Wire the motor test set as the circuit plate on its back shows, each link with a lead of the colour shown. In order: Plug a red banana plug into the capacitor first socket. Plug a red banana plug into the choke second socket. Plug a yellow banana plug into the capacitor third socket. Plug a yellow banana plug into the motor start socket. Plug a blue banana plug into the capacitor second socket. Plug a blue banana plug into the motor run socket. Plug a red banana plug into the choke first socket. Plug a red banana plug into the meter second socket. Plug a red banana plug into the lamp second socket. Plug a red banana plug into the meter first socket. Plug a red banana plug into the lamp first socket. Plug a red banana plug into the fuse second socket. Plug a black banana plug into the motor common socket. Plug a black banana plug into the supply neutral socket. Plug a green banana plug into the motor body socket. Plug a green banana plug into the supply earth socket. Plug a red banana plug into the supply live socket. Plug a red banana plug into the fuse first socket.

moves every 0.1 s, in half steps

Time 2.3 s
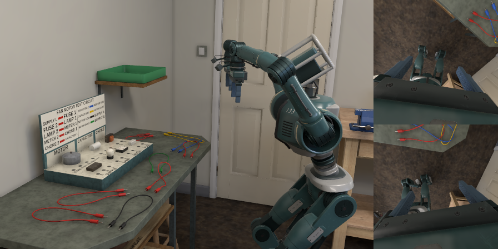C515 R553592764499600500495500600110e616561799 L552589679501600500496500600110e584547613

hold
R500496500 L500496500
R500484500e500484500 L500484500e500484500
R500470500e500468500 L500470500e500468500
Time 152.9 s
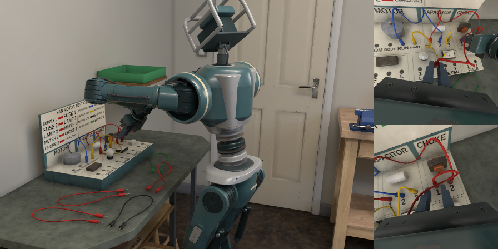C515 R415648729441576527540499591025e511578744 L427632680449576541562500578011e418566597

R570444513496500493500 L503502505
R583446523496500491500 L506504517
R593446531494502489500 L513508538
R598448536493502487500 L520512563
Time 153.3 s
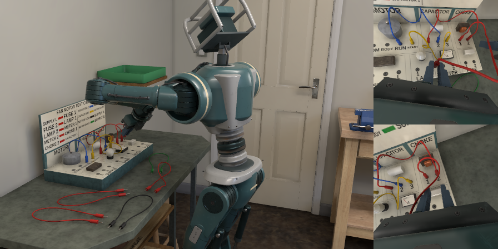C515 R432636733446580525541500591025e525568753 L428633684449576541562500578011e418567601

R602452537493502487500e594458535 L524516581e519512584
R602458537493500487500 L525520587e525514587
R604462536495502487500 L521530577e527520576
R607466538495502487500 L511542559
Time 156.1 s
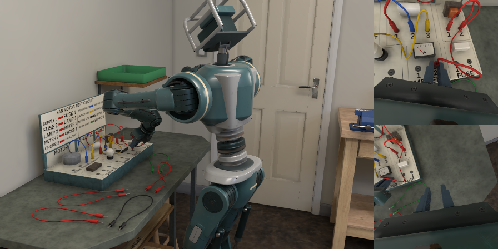C515 R478619749461590518542500591025e571561760 L433655706449576540562500578011e428582625

hold
L500510500
L500516498
L500520498
L500522498
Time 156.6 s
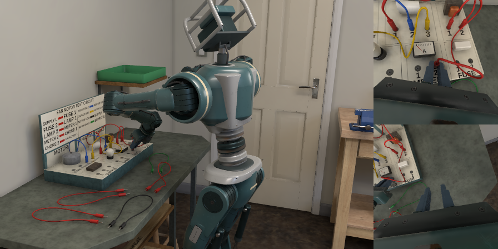C515 R478619749461590518542500591025e571561760 L433657706449576541562500578011e428583625

L500526498
L500528498
L500526498
hold
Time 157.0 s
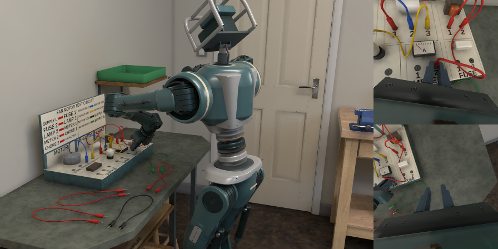C515 R478619749461590518542500591025e571561760 L433658706448575541562500578011e428584625

hold
L500516498
L500508498
L500502498e498490502
L500496498
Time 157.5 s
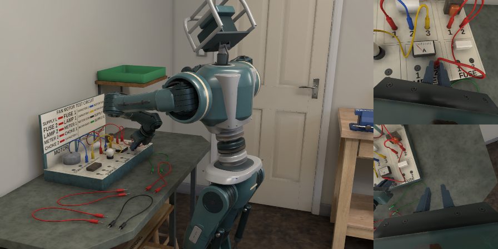C515 R478619749461590518542500591025e571561760 L433658706449576541562500578011e428584625

hold
hold
hold
L500496498500500500515
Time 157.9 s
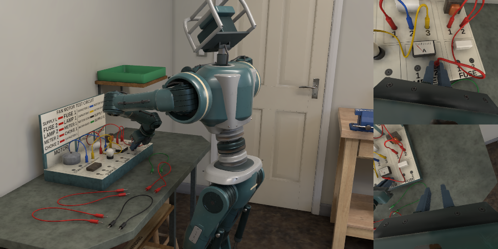C515 R478619749461590518542500591025e571561760 L433658706449576540563500578011e428583625

hold
hold
hold
L502496500
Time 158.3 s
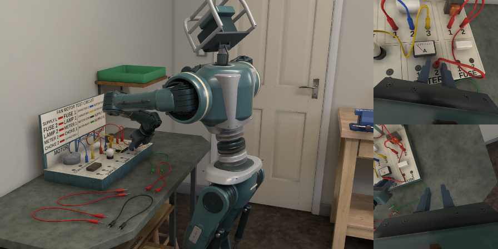C515 R478619749461590518542500591025e571561760 L433657706449576540563500578026e428583625

L505490497
L510478492
L517464484
L517450476498500498500
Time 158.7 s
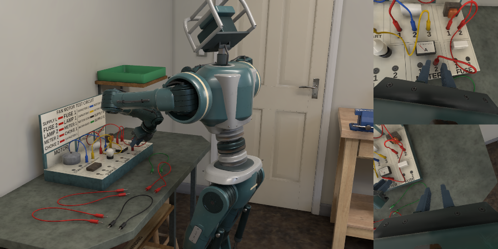C515 R478619749461590518542500591025e571561760 L436651704450576540563500578026e427580623

L513444468e485460479
L503438458497500495500e480454464
L492436446494502493500e473448444
L480434437492502490500e474446428
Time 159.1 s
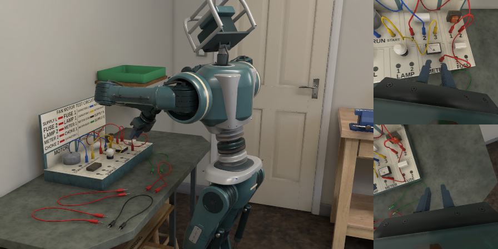C515 R478619749461590518542500591025e571561760 L436638694453579539564500577026e422571616

L472436430490502490500e476448417
L469438425489502488500e483450412
L468446421489502486500
L468450421489502486500
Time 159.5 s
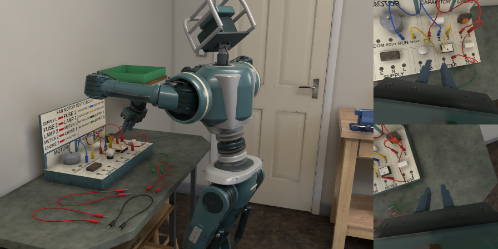C515 R478619749461590518542500591025e571561760 L429626678461586533565500576026e418561597

L469456425489502486500
L476468438491502488500
L482478457494500493500
L491490477495500497500
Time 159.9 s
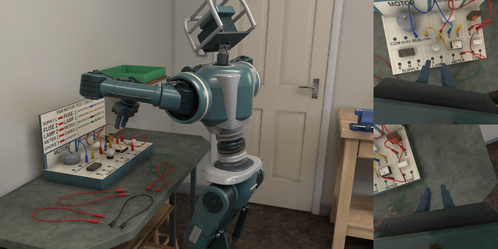C515 R478619749461590518542500591025e571561760 L424619666468590529565499576026e419557581

L496496493
hold
hold
hold
B498498505
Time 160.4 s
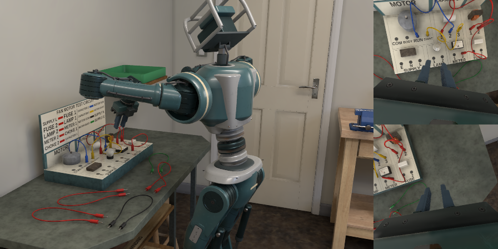C515 R478619749461590518542500591025e571561760 L424619666468591528566500576026e419557580

B491492518
B482484536
B475476552
B471472561
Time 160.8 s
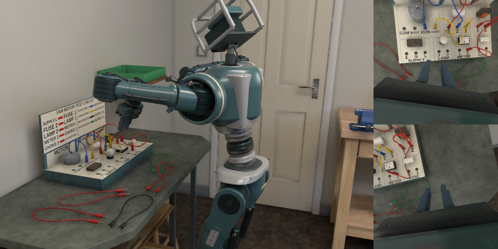C515 R475619743459590514531500595025e567561764 L431619655465591524556500583026e432557571

B471472563
B474475557
B480481543
B488489525
